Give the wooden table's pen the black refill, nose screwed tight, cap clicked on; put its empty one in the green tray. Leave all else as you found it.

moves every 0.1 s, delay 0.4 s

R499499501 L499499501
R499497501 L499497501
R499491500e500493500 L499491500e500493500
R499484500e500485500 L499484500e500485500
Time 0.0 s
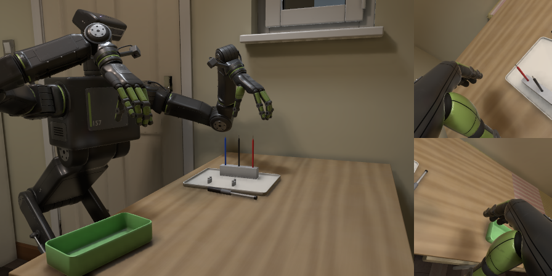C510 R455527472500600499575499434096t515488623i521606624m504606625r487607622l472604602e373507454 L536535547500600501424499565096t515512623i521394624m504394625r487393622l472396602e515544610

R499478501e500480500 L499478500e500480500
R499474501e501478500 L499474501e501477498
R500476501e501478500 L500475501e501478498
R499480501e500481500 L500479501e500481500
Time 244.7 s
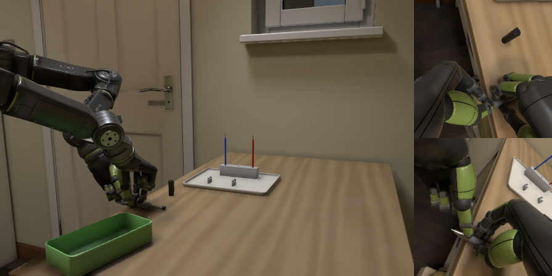C510 R456577465501600500543499590006t514536624i524556624m507557625r490543556l478542551e394499399 L448579471541556428461439431000t518458624i517451624m507457570r490459562l479461556e417508554

L498506495512500495500t499482492i503516492r500499499
L498507495512500494500t499481492i504517492m500499499
L498507495512500494500t499480491i504518491
L499507496512500495500t499479490i504520490r500500499l500500499
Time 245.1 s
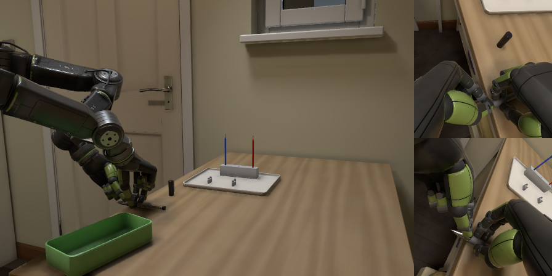C510 R456577465501600500543499590006t514536624i524556624m507557625r490543556l478542551e394499399 L448578471547563438456456422000t519458624i517450624m507457568r490459561l478460555e420508546

L499508497508500498500t499478490m500500499
L500508498t499477489i505522489
Lt499476489i505523488m500500499l501499499
Lt499475488i505524487m500500499r499499499
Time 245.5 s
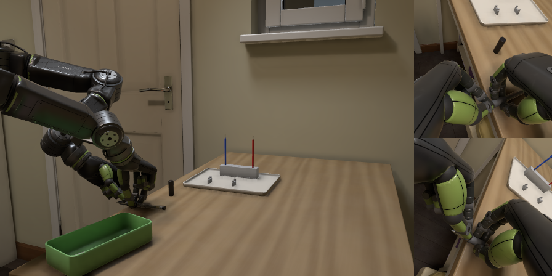C510 R456577465501600501543499590006t514536624i524556624m507557625r490543556l478542551e394499399 L448578470554567449453474416000t520458624i517450624m507456567r490458560l478460554e422509538

L500507498t499474487i505524486m500500499
L500503498t499473486i505525485m500500499
L501498499r500500499
L501493500t498481491i503517491m500500501r500501501l500501501
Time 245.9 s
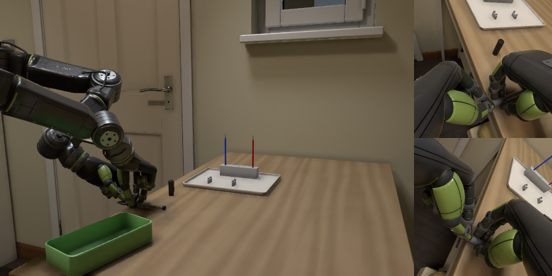C510 R455577465501600501543499590006t514536624i524556624m507557625r490543556l478542551e394499399 L448578470555568452452478415000t520458624i517451625m507456566r490458559l479459553e423509534

L502489502498500501500t496496498i500503498m500501506r500500502l500501502e502487505
L503493505490500505500t496515501i498485501m500500506r500502507l501502504
L504500507483500510500t496516501i498485500m500500506l501503504
L503504508478501513500i499487501m500500502l501502503
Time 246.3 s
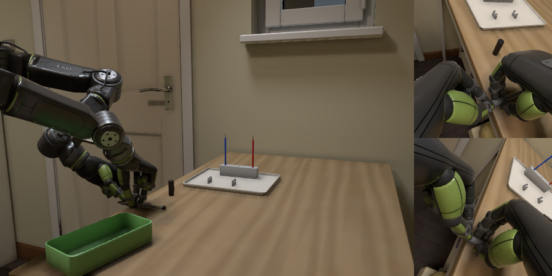C510 R456577465500600501543499590006t514535624i524556624m507557625r490543556l478542551e394499399 L448577470554569452453478415000t519456623i517450624m507456565r490458558l479459553e423508535

L503505507476501514500m500500502r500500502l500500502
L503505506476501514500m500500502
L503504505478500513500
L502502504483500510500l500499501
